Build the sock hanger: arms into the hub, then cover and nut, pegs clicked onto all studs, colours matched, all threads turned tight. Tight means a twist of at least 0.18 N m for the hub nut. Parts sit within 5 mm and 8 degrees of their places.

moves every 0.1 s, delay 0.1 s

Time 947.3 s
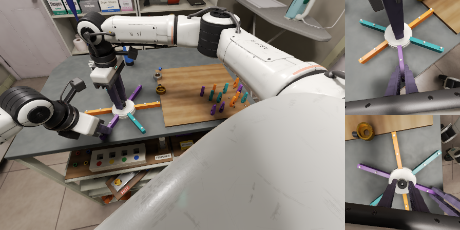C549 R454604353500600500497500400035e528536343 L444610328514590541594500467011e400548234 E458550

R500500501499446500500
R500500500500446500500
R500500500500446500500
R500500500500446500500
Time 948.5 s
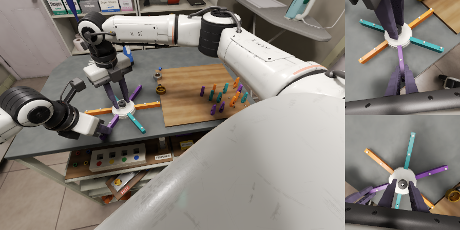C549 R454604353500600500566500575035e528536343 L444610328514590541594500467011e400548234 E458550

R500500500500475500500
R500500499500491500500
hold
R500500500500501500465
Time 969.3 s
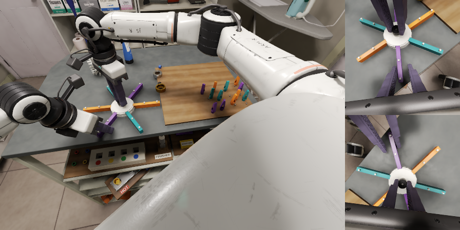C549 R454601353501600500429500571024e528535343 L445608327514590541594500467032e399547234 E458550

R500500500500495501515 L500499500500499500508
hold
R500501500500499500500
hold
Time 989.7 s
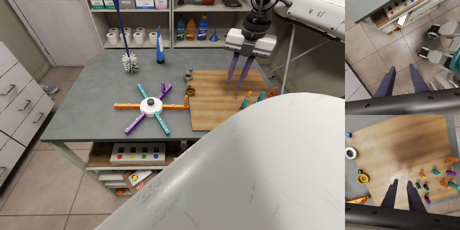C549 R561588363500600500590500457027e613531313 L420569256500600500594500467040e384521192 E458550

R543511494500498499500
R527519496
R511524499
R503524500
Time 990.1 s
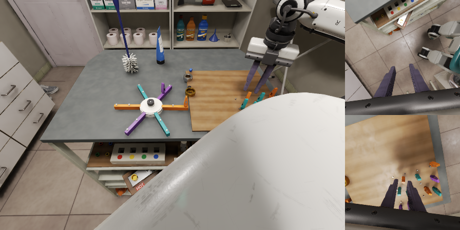C549 R576595361500600500591500459027e621531301 L420570256500600500594500467040e384521192 E458550

R501520500
R500511500500500500500
hold
hold
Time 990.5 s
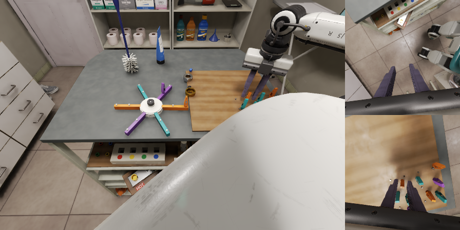C549 R577602361500600500591500459027e621530300 L420570256500600500594500467040e384521192 E458550

hold
R500500500500500500473
hold
hold
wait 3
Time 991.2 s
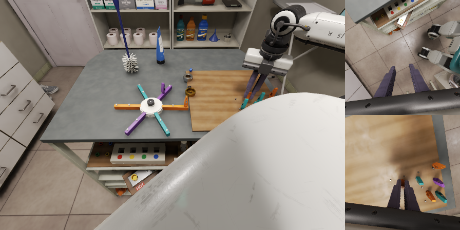C549 R577602361500600500591500459010e621530300 L420570256500600500594500467040e384521192 E458550

R500495500500501500500
R500486500500502500500e500504501
R487481499500507500500
R465483496500515500500
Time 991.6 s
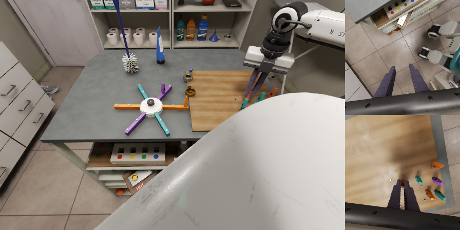C549 R577599361500600500591500458010e621531300 L420570256500600500594500467040e384521192 E458550

R450486494500521500500
R447488494500523500500
R449488494499523500500
R450488494499523501500
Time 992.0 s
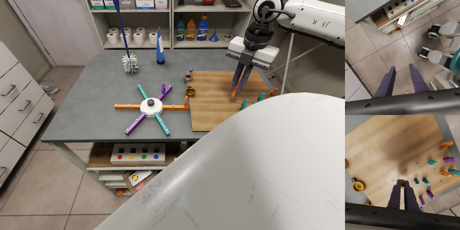C549 R558593359501600501575500434010e615531311 L420570256500600500594500467040e384521192 E458550

R450488495500523501500
R450488494500523501500
R450488494500523501500
R450488495500524500500
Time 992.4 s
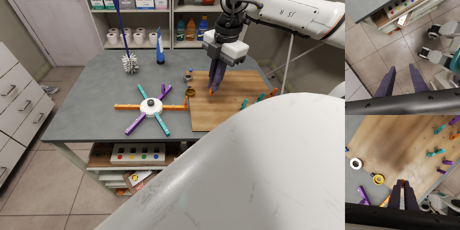C549 R536587357500600500548500412010e603532326 L420570256500600500594500467040e384521192 E458550

R450489495500524500500
R451491494500523501500e460495523 Le500501500
R458500495501520501500
R468513496501515500500
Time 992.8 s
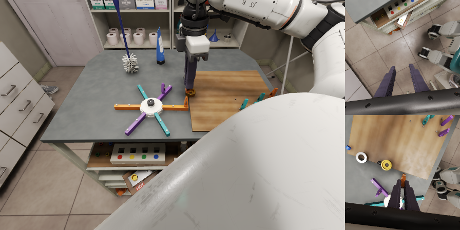C549 R513582354501600499514499401010e585531338 L420570256500600500594500467040e384521192 E458550

R479522498500510501500
R491523500
R498516500500501501500
R500507500
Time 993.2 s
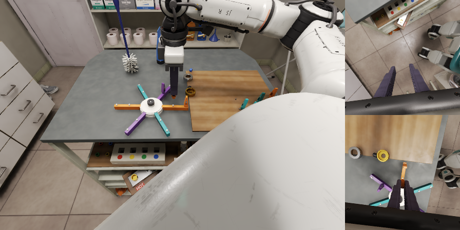C549 R503590353500600500498500400010e577532341 L420570256500600500594500467040e384521192 E458550

hold
hold
hold
R499506499
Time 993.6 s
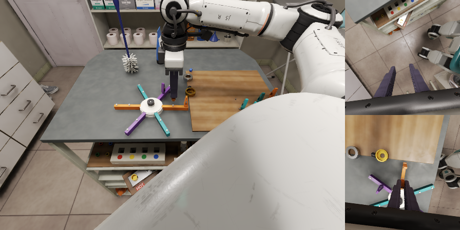C549 R503592353500600500498500400010e577533341 L420570256500600500594500467040e384521192 E458550

R498512499
R498513500
R500511500
R500512500
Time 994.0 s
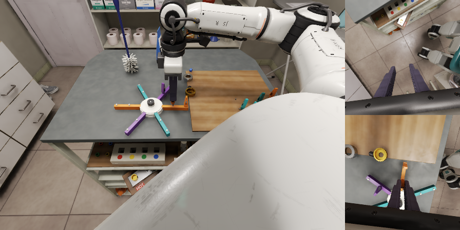C549 R503596353500600500498500400010e577534342 L420570256500600500594500467040e384521192 E458550

R500513500
R500515500
R500521500
R500522500
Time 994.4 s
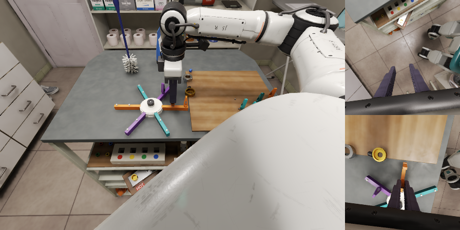C549 R503598354500600501498501400010e577535342 L420570256500600501594500467040e384521193 E458550

hold
R500516500
hold
R500515500
R500509500
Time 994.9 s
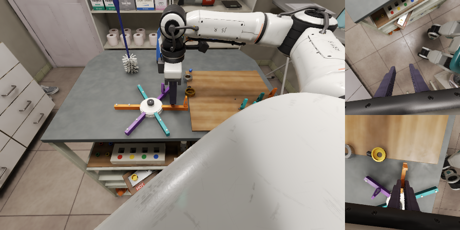C549 R503600354500600501498501400010e577536342 L420570256500600500594500467040e384521193 E458550

R500502500499500500514
R500501500
R500501500
hold
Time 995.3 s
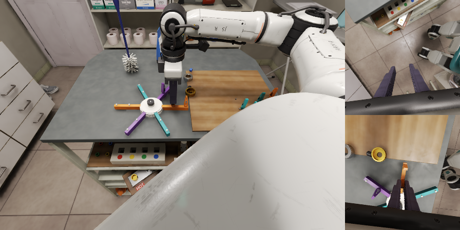C549 R503599353500600500498500400010e577535341 L420570256500600500594500467040e384521192 E458550

R500498500
R500489500
R502478500500499500493
R512472500500493500500
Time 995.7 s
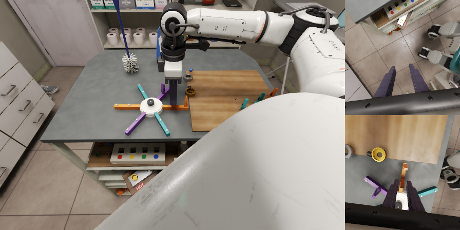C549 R503598353500600500498500400024e577535341 L420569256500600500594500467040e384521192 E458550

R524472500500486500500
R539483500500477500500
R550496499500471499500
R554502499500468499500
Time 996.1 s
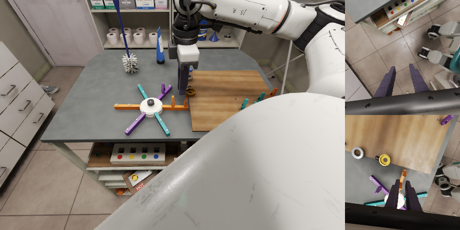C549 R513587353499600500519500402017e586532337 L420570256500600500594500467040e384521192 E458550

R554503499499467500500
R555503499499467499500
R555503499500468499500
R554502499500468500500e533500461
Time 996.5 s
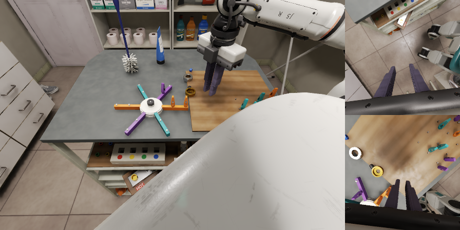C549 R537588352500600500564500423017e606531323 L420570256501600500594500467040e384521192 E458550

R554502500500467500500e528503461
R552505500500468499500
R548509499500471499500
R533518499500480499500
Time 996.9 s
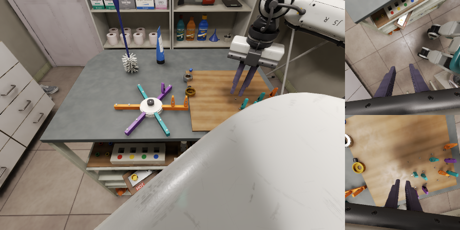C549 R561589352499600500592501462017e619532304 L420569256500600500594500467040e384521192 E458550

R515525500500490499500
R505526501
R501521501
R500512500
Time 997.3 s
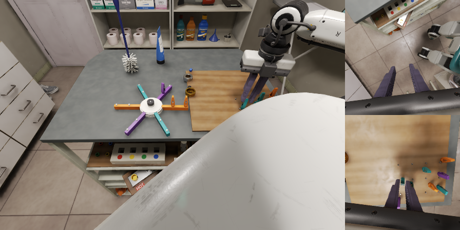C549 R571599352500600500598500480017e622531297 L420569256500600500594500467040e384521192 E458550

hold
hold
hold
R500500500500500500483
hold
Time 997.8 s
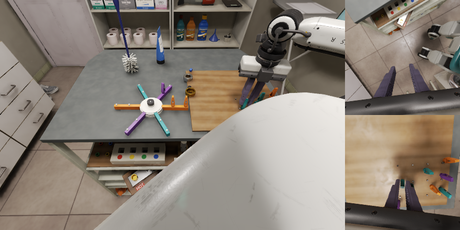C549 R571602352500600500598500480017e622530298 L420569256500600500594500467040e384521192 E458550

hold
hold
R500495500
R499487500500499500500e501505500
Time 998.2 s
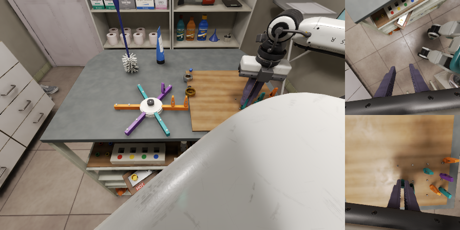C549 R571602352500600500598500480010e622530298 L420569256500600500594500467040e384521192 E458550

R488485497500496500500
R468490493500492500500
R453494490500489500500
R450496490500488500500
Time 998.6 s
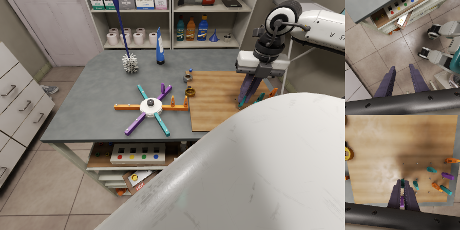C549 R564597351500600500599500486010e620532301 L420570256500600500594500467040e384521192 E458550

R452497490500488500500
R453497489499488501500
R452497489499488501500
R452496490500488501500
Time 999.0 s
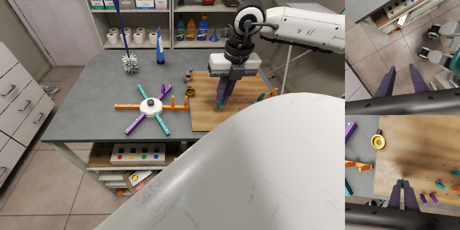C549 R542595346501600500600499505010e611532317 L420570256500600500594500467040e384521192 E458550

R453496490500488500500
R453497490500488500500
R452497490500488501500
R452497490500488501500e457498525 Le500501500
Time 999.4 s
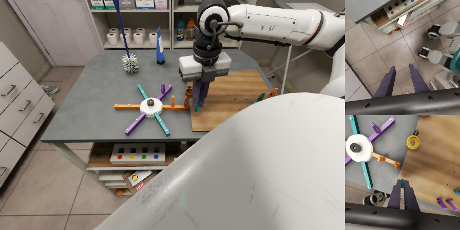C549 R521594341501600500597499523010e595533332 L420570256500600500594500467040e384521192 E458550

R453497490500488501500e455496522
R454497491500488501500
R460498492500490501500
R471498494500493501500
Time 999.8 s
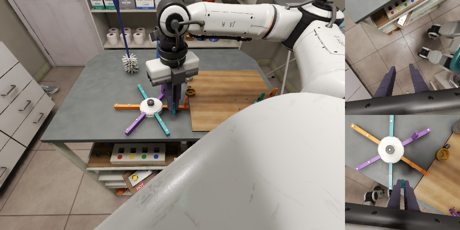C549 R500593337501600500591500541010e574532342 L420570256500600500594500467040e384521192 E458550

R483498496500495501500
R493499498
hold
hold
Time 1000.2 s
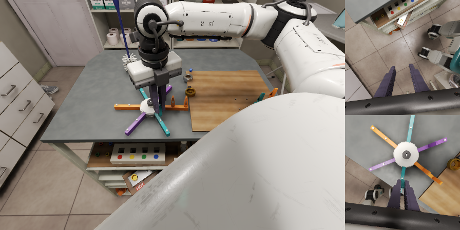C549 R491592335500600500588500548010e566532345 L420570256500600500594500467040e384521192 E458550

hold
R500506500
R500512499
R500513499
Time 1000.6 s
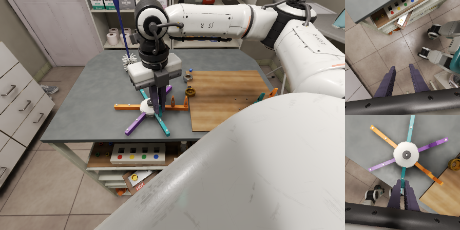C549 R491594335500600500588500548010e566532345 L420570256500600500594500467040e384521192 E458550

R500512500
R500512500
R500513500
R500515500
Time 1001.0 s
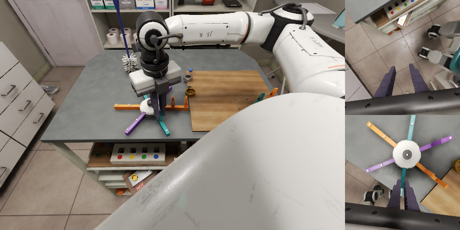C549 R491598335500600500588500548010e566534345 L420570256500600500594500467040e384521192 E458550

R501519500
R500519500
hold
hold
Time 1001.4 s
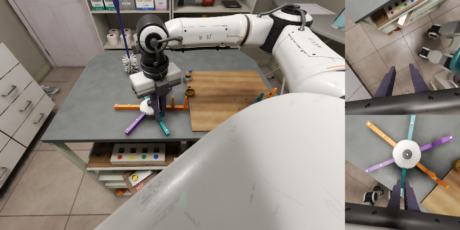C549 R491600336500600501588500548010e566535345 L420570256500600500594500467040e383521193 E458550

hold
R500509500
R500502500499500500514
R500500500
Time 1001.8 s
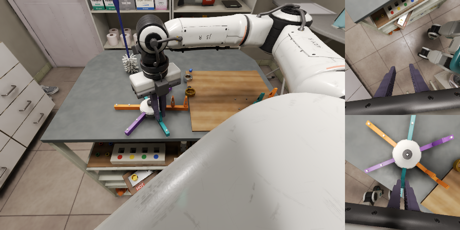C549 R491600335500600500588500548010e566535345 L420570256500600500594500467040e384521192 E458550

R500500500500500500500
hold
R500498500
R500490500
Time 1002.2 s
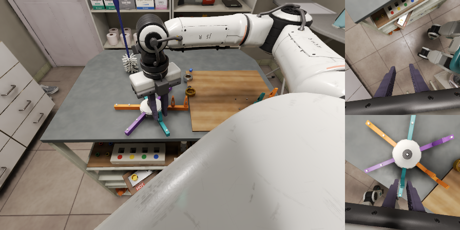C549 R491600335500600500588500548024e566535345 L420570256500600500594500467040e384521192 E458550

R502480500500501500503
R510472500500502500500
R520470500500503500500e519486495
R536482499500506500500
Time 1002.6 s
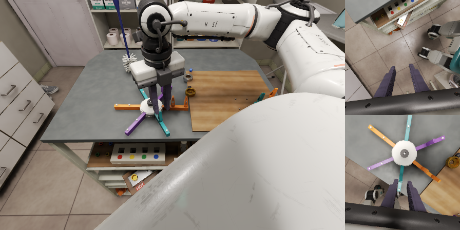C549 R494590335500600500589500546027e568532344 L420570256500600500594500467040e384521192 E458550

R548496499500508500500
R552502498500509499500
R552503498500509499500
R552503499499509499500
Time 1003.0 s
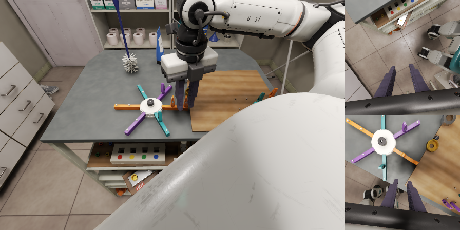C549 R515587334500600501594500535027e586531337 L420570256501600500594500467040e384521192 E458550

R552503499499509500500
R552502499500509500500
R552502498500509499500
R552502498500509499500e535504451
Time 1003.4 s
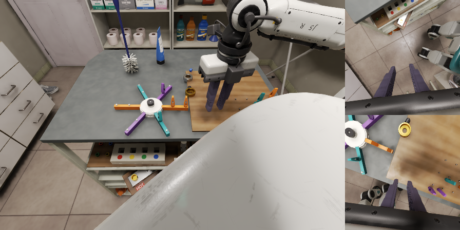C549 R538589334499600500598501522027e609532319 L420570256501600500594500467040e384521192 E458550

R552503499500509499500
R550506499500508499500
R545510499500507499500
R529518500500505499500
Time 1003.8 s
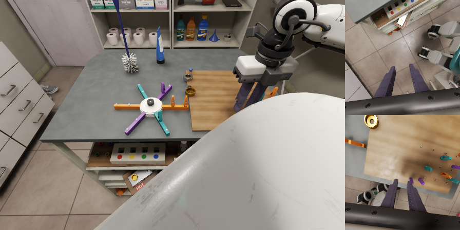C549 R560590333499600500600501509027e623532296 L420569256500600500594500467040e384521192 E458550

R513524501500503499500
R504524500
R500520500
R500512500
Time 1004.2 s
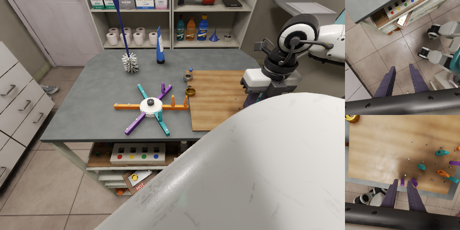C549 R566600333500600500600500505027e625531287 L420569256500600500594500467040e384521192 E458550

hold
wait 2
R499500500500500500473
Re500508499
R500500500
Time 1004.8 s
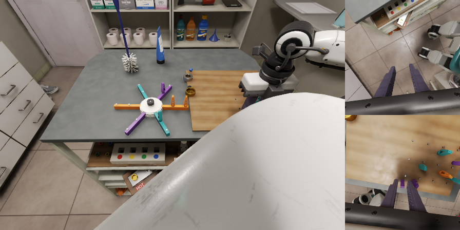C549 R566602333500600500600500505027e625531287 L420569256500600500594500467040e384521192 E458550

hold
hold
hold
R500495500
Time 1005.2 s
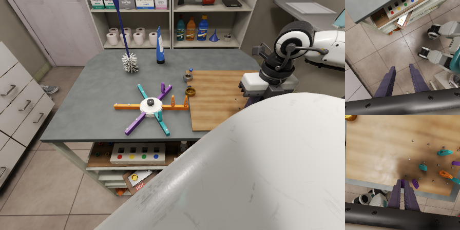C549 R566602333500600500600500505010e625532287 L420569256500600500594500467040e384521192 E458550

R500486500500501500500e500505499
R487483500500503500500e497507513
R464485501500506500500
R449488502500508500500
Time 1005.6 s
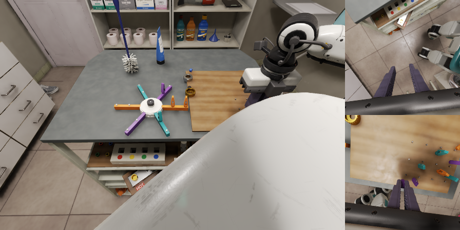C549 R564598333500600500600500503010e625534289 L420570256500600500594500467040e384521192 E458550

R447491501499509500500
R449491501499509501500
R450491501500509501500
R449491501500509501500
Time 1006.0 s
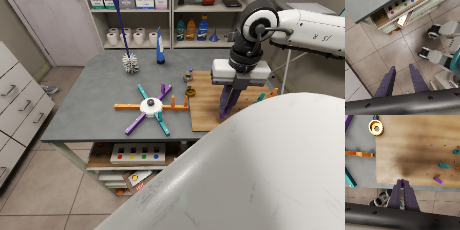C549 R542593334501600500600499490010e613532314 L420570256500600500594500467040e384521192 E458550

R449491501500509501500
R450491502500509501500
R450490502501509501500
R449490501501509501500e449493527
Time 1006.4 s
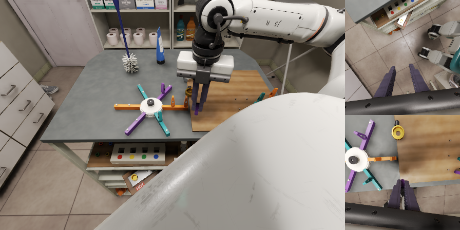C549 R519589334501600500597499476010e593531333 L420570256500600500594500467040e384521192 E458550

R449491501500509501500e449490521
R449492502500509501500e449492517
R450490502500509501500e449493512
R451492501500509501500e450493508
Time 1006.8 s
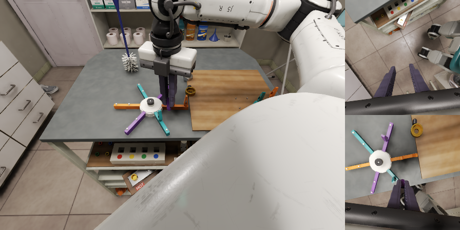C550 R497584335501600500593499463010e570528344 L420569255500600500594500467040e384521192 E458550

R451495501501509501500
R457503501501508501500
R469516501500506500500
R481523501500503501500
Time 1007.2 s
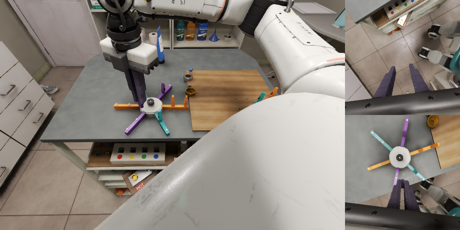C549 R476582335501600500587499451010e549525346 L420569256500600500594500467040e384521192 E458550

R491523501
R498517501
R501508500500500500500
hold
